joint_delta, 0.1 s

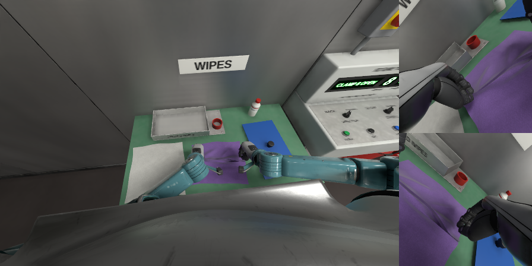R joints 24 60 -78 122 -6 -64 91, 314 -247 51, 1 1 -100, 100 -8 1, 0, tips 15 44 122, 24 50 125, 6 51 124. L joints 10 3 -61 99 -23 -79 58, 328 -34 52, 1 0 -100, -100 8 -1, 0, tips 16 -40 123, 24 -53 125, 7 -54 124. Torso joints 465. Base. Head -7 58. Camera 94 -8 667, 52 -6 -85, -12 -99 0

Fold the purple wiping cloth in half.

R501501501503503498498500t501505498i499496499m500498499 L501499501500501498498500t500492497i499504498m500502499 E501500
